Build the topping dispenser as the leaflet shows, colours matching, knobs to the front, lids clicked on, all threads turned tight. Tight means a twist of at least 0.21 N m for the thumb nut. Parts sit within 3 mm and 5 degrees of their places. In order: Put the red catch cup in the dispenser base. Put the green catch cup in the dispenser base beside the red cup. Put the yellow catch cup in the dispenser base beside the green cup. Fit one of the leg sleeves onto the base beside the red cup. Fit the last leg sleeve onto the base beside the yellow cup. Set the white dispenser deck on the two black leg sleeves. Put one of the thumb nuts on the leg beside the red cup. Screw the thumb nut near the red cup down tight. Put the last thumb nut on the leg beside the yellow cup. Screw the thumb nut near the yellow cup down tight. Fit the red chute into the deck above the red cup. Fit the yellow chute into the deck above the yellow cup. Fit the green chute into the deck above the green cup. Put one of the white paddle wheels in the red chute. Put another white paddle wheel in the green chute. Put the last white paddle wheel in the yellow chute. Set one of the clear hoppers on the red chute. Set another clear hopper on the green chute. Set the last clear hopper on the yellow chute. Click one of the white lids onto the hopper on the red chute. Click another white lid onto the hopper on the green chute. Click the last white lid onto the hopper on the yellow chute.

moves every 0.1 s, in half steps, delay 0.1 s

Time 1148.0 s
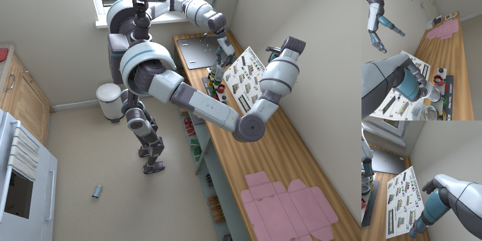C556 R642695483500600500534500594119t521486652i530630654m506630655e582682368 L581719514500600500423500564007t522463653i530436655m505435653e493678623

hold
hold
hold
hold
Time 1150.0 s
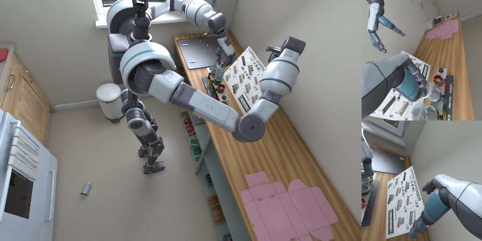C556 R642695483500600500534500594119t521486652i530630654m506630655e582682368 L581719514500600500423500564008t522463653i530436655m506434653e493678623

hold
hold
hold
hold
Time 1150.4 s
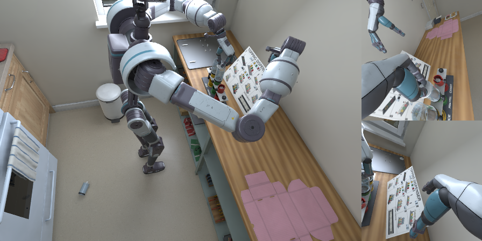C556 R642695483500600500534500594119t521486652i530630654m506630655e582682368 L581719514500600500423500564008t522463653i530436655m506434653e493678623

hold
hold
hold
hold
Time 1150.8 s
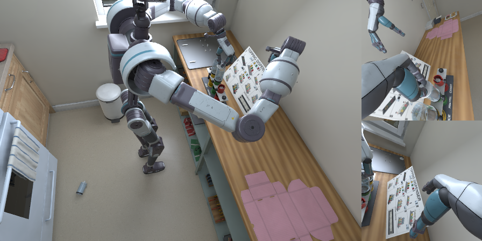C556 R642695483500600500534500594119t521486652i530630654m506630655e582682368 L581719514500600500423500564008t522463653i530436655m506434653e493678623

hold
hold
hold
hold
